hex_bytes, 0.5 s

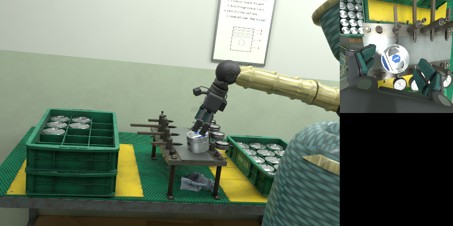R 151 355 1319, -30 93 20, 14 -16 98, 101. Camera 1368, 3 23 97, 99 -11 0

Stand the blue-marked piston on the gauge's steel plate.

7B28049967EB7EA7F6207
